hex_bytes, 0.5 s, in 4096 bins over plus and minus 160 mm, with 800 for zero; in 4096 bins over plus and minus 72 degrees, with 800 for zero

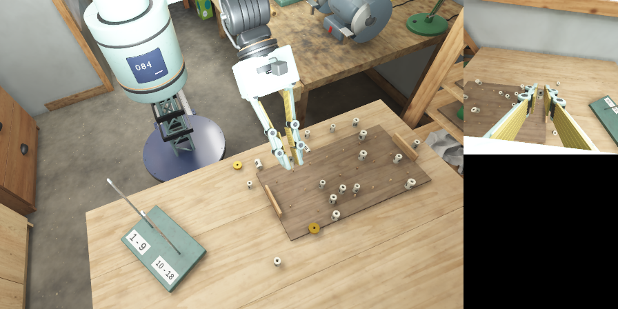R 73 570 386, 24 74 -62, -94 2 -34, 17. Camera 805, -10 81 58, 99 12 0

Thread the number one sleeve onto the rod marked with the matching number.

8E7D915DA6C4800952FFF
